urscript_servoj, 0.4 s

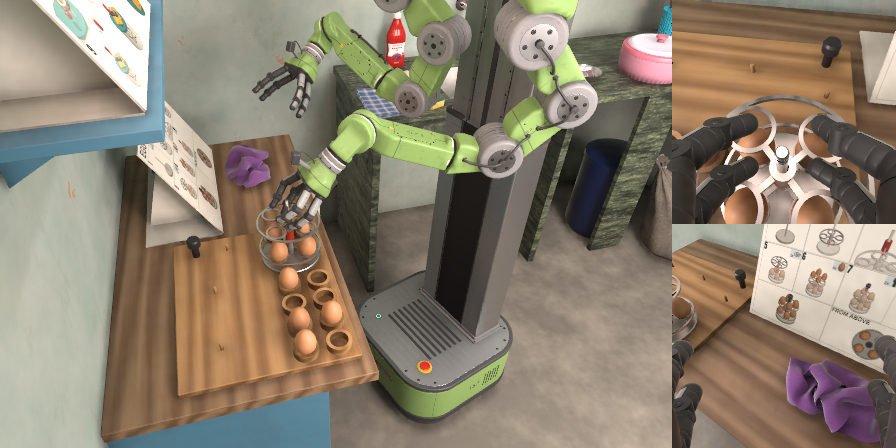R joints 70 -50 58 111 102 -125 72, 359 -347 231, 81 21 -55, 25 -97 0, 126, tips 18 -74 147, 18 74 147, -18 74 147, -18 -74 147. L joints -32 -37 68 76 4 -74 131, 532 -7 143, 71 -15 -68, -21 -98 -1, 37, tips 18 27 147, 18 -27 147, -18 -27 146, -18 27 147. Torso joints 756. Base. Camera 930 852 884, -41 -65 -63, -84 54 -1
servoj([1.2172, -0.8800, 1.0169, 1.9366, 1.7824, -2.1892, 1.2484]) # right
rq_move(0) # right
set_thumb([0.018, -0.074, 0.147]) # right
set_index([0.018, 0.074, 0.147]) # right
set_middle([-0.018, 0.074, 0.147]) # right
set_ring([-0.018, -0.074, 0.147]) # right
servoj([-0.5503, -0.6454, 1.1842, 1.3242, 0.0760, -1.2859, 2.2910]) # left
rq_move(179) # left
set_thumb([0.018, 0.027, 0.147]) # left
set_index([0.018, -0.027, 0.147]) # left
set_middle([-0.018, -0.027, 0.146]) # left
set_ring([-0.018, 0.027, 0.147]) # left
set_torso([0.756])
set_base([0.000, 0.000, 0.0000])

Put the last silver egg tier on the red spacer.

servoj([-0.5484, -0.6511, 1.2082, 1.3344, 0.0924, -1.3192, 2.2921]) # left
set_thumb([0.018, 0.026, 0.147]) # left
set_middle([-0.018, -0.028, 0.147]) # left
